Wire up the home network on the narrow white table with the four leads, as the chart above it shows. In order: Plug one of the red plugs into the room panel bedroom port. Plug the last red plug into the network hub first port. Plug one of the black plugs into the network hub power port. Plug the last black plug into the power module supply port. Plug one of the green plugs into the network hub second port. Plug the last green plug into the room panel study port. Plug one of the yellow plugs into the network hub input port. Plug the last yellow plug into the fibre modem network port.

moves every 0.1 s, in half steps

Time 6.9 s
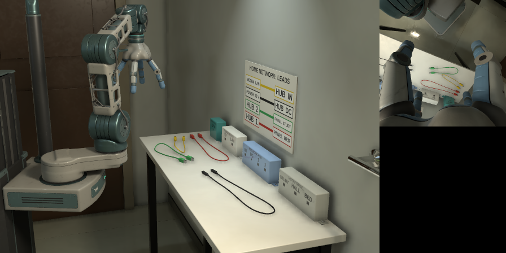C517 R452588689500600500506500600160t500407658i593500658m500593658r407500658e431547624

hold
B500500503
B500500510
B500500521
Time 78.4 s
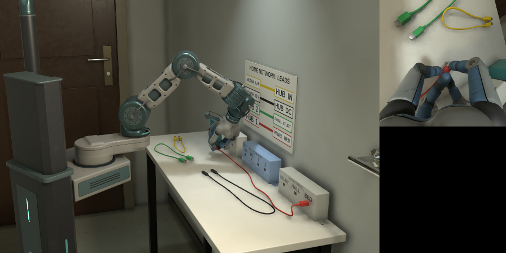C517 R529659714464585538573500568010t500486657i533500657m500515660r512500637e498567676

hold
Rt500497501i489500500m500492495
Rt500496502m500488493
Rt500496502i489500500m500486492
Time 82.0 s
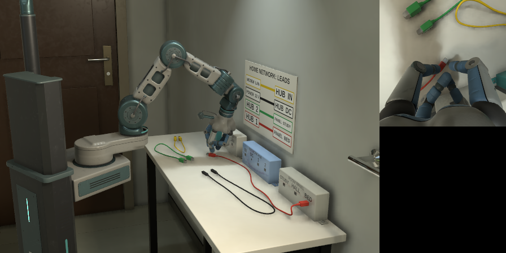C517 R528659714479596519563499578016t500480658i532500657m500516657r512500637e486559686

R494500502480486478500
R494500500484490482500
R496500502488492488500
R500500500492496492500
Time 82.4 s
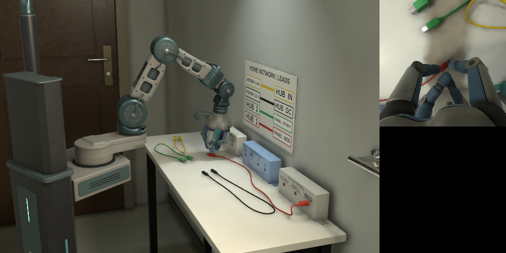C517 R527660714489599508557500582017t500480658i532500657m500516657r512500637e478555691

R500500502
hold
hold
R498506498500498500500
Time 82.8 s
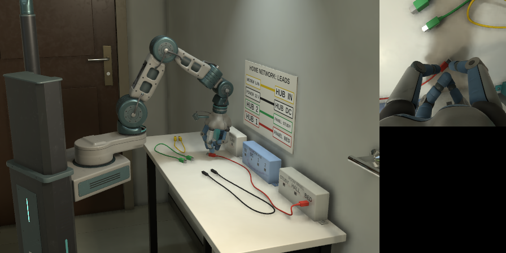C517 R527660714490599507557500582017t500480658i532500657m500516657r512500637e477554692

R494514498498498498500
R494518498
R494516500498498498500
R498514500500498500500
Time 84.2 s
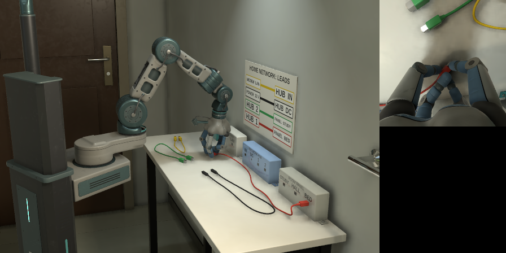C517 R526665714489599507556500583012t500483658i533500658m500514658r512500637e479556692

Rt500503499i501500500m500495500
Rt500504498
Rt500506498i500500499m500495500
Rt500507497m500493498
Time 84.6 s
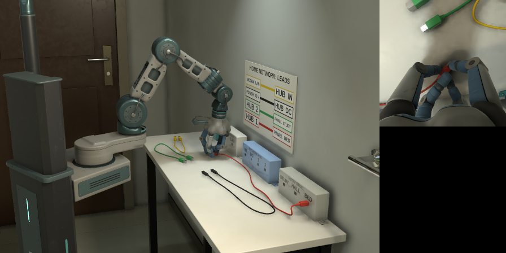C517 R526665714490599508555499583011t500483658i533500658m500513659r512500637e479556692

Rt500508497i499500499m500491496
Rt500508496
Rt500509495m500491496
Ri500500501m500493497
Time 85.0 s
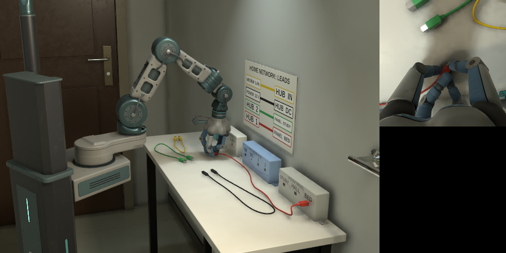C517 R526665714490599508555499583010t500484658i533500657m500513660r512500637e479556692

Rt500510495
Ri500500502
R500506500500500502500
R500504500502500506500i499500501
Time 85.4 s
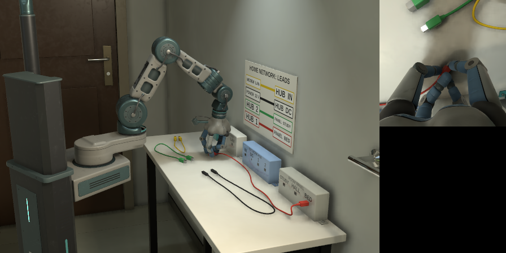C517 R526665714489599508556499583010t500485657i533500659m500513660r512500637e479556692

R500500498506500510500t500509496i499500500
R502494498510500518500i500500499
R502490498514500522500t500507497i500500497
R504488498516500524500t500505498i500500496
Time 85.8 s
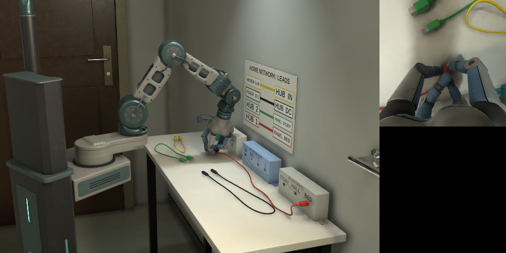C517 R526663714476596516556500583010t500486657i532500657m500515661r512500637e485558688

R504486498518500524500
R506486496518500526500
R504486496518500524500
R502490496514500520500
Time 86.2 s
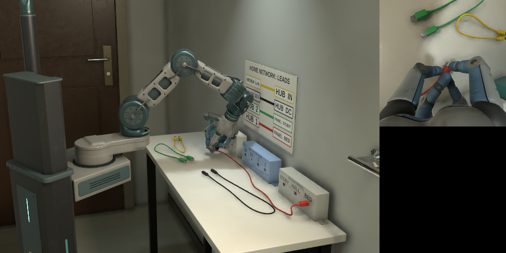C517 R527660714460588527556500583010t500486657i532500655m500515661r512500637e496566681

R500494496510500514500
R500498498506500508500
hold
hold
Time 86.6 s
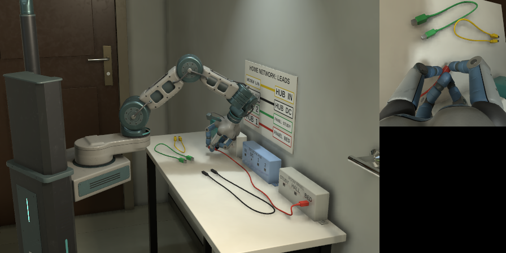C517 R527659713456585529555500583010t500486657i532500655m500515661r512500637e501570677

hold
hold
Rt500497501i490500502m500496496
Rt500496501m500497497
Rt500495501i490500502m500498497
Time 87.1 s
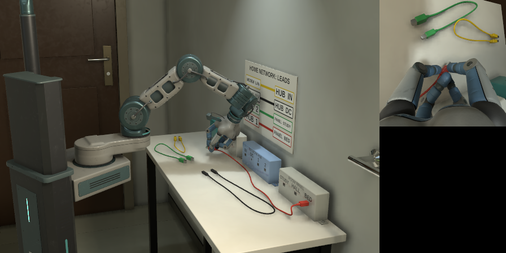C517 R527659713456585529556500583013t500482658i525500656m500514659r512500637e501571677

Rt500498500i495500502m500496496
Rt500502499i498500501m500495495
Rt500506498m500494495
Rt500509497m500494497
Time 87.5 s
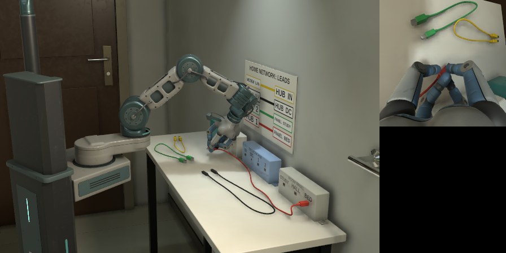C517 R527659713456585529556500583011t500482658i522500658m500512656r512500637e501571677

Rt500512496m500494499
Rt500513496m500492500
Rt500512496m500490499
Rt500509496m500489499
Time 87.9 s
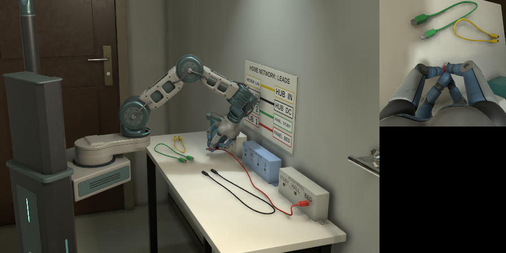C517 R527659713456585529556500583010t500488658i522500658m500517661r512500637e501571677

Rt500505496m500484495
hold
hold
hold
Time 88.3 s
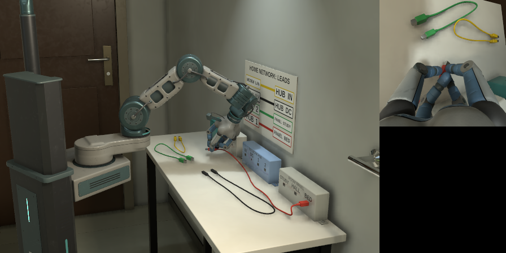C517 R527659713456585529556500583010t500485657i522500658m500514662r512500637e501570677

R500498496500504500500
R502498494502510500500
R502496488502518502500
R504494482502524502500
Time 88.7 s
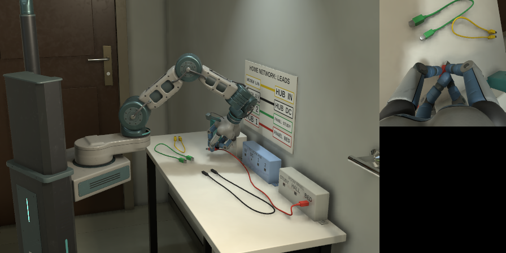C517 R527659712458584534563500577010t500485657i522500658m500514662r512500637e500569675

R504494478502530502500
R504492476502536504500
R504492476504538504500
R504492476504536502500
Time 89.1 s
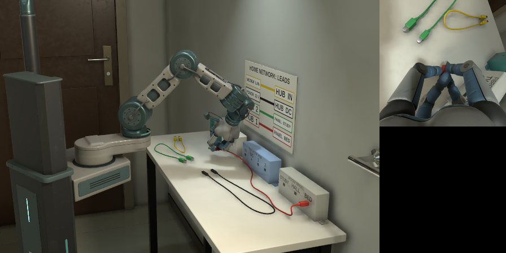C517 R529657707467582546581500558010t500485657i522500658m500514662r512500637e497566670

R502492478504534502500
R502492478504536502500
R504492476504536502500
R504492476502536502500
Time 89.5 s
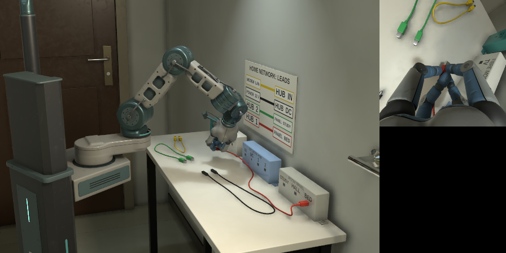C517 R530655702480580556594500534010t500485657i522500658m500514662r512500637e492561665

R502494476502536502500
R502494478504536502500
R502492478504536500500
R504492476504536500500
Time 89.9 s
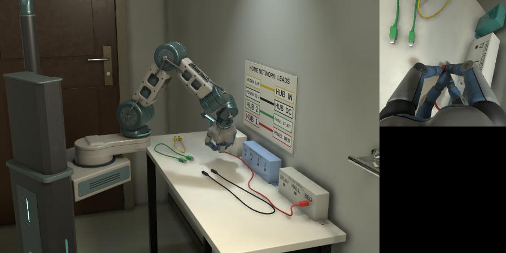C517 R531654698493579561599500511010t500485657i522500658m500514662r512500637e485557662

R504494476504536500500
R506496472504536500500
R508498472504536500500
R508498472504536500500
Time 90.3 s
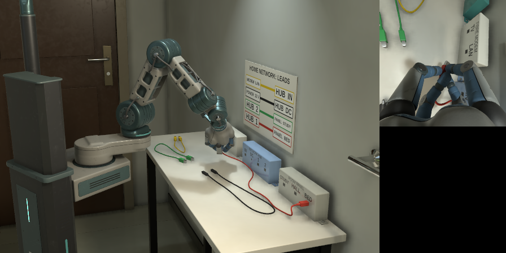C517 R533653692513577563598500480010t500485657i522500658m500514662r512500637e479554660

R508500470504536498500
R508500470504536498500
R508500470504536498500
R508498470502536498500
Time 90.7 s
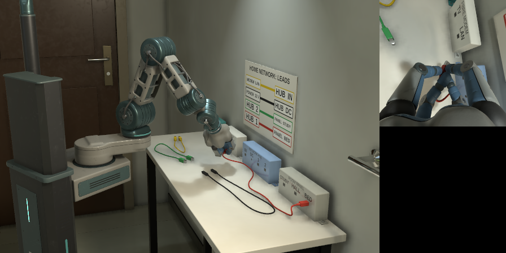C517 R535653685531575559589500454010t500485657i522500658m500514662r512500637e474552658

R508498472502536498500
R508500472504536498500
R510500472504538498500
R510500472502538498500e478498518
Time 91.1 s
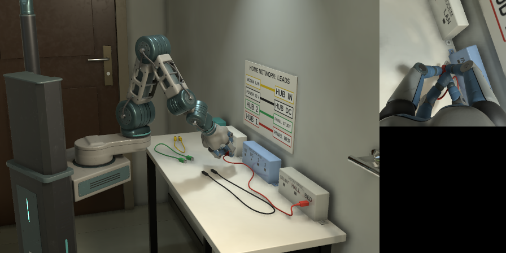C517 R538653678547573550572501431010t500485657i522500658m500514662r512500637e470551660

R510500472502536496500e478502522
R512500470502534496500e482502520
R516502464502532498500e490504512
R519504460500530498500e494508508
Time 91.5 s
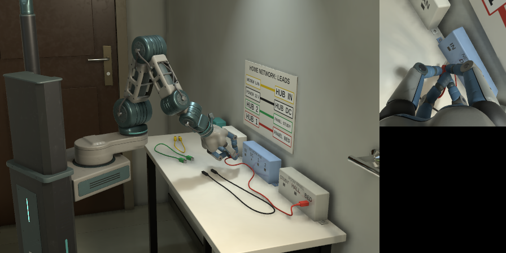C517 R541653671560571538553501415010t500485657i522500658m500514662r512500637e466551663

R525508454500528496500e500510500
R527508450500526496500
R529510450500524498500
R531510456500522498500
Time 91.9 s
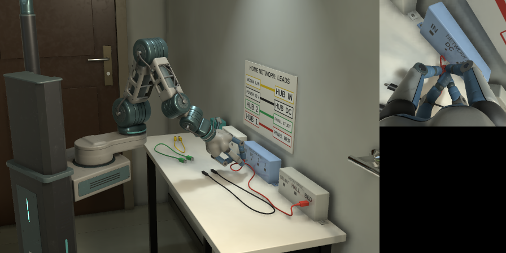C517 R547655660567569526536500407010t500485657i522500658m500514662r512500637e467553662

R528508470500516498500
R526508482500512498500
R520506494
R512504500
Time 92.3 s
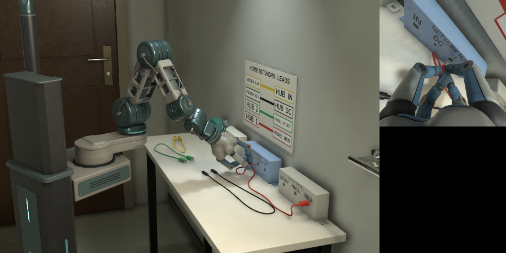C517 R552657657569569521529500404010t500485657i522500658m500514662r512500637e471555660

R506502502
hold
hold
hold
R500500502496504496500
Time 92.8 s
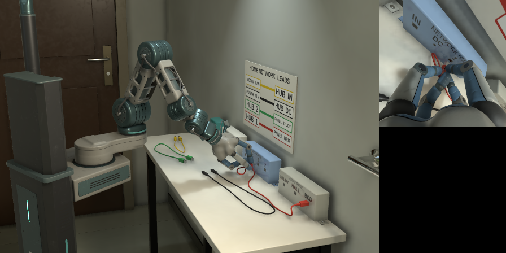C517 R553657657569569521529500404010t500485657i522500658m500514662r512500637e471556660

R500500504488508494500
R500500506480512490500
R500500506476516488500
R498502504480514488500
